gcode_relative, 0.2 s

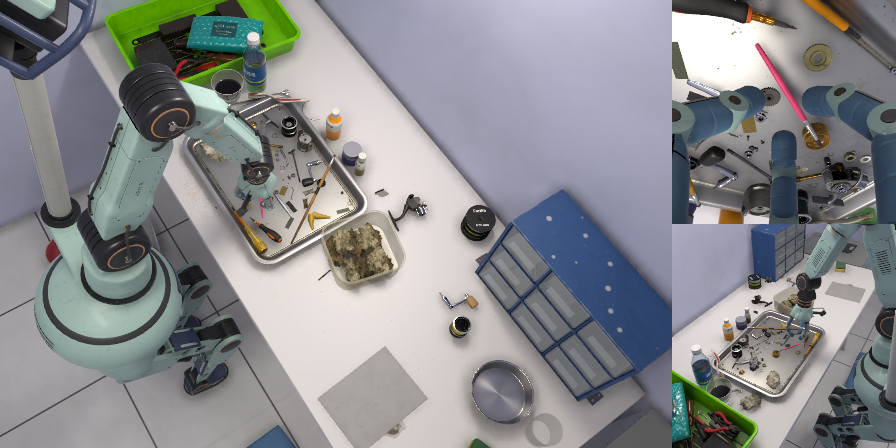R 317 30 82, 7 14 -99, -10 99 13, 28, tips 0 -23 146, 19 11 146, -19 11 146. Camera -45 -685 1513, 30 34 -89, 83 -55 7

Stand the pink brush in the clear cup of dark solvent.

G91 G1 X4.9 Y3.6 Z-9.2 A0.0 B0.0 C0.0 S34.5
